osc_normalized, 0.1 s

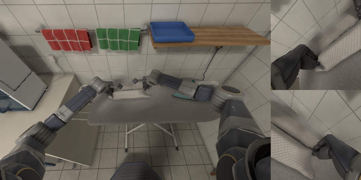R 623 -111 896, -1 0 -100, 100 7 -1, 0, tips 15 39 126, 23 50 126, 3 48 126, -12 47 121, -27 49 109. L 588 131 897, 0 0 -100, -100 7 0, 0, tips 14 -39 125, 21 -53 126, 3 -50 126, -12 -47 122, -27 -48 109. Base. Camera 111 -5 1494, 64 -4 -77, -7 -100 0

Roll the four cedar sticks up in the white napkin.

[0.000, 0.000, 0.000, 0.000, 0.000, 0.000, 0.99, 0.000, 0.007, 0.005, 0.004, -0.003, 0.006, 0.000, 0.000, 0.000, 0.000, 0.000, 0.000, 0.000, 0.000, 0.000, 0.000, 0.000, 0.000, 0.000, 0.000, 0.000, 1.00, 0.000, 0.000, 0.000, 0.000, 0.000, 0.000, 0.000, 0.000, 0.000, 0.000, 0.000, 0.000, 0.000, 0.000, 0.000, 0.000, 0.000, 0.000]
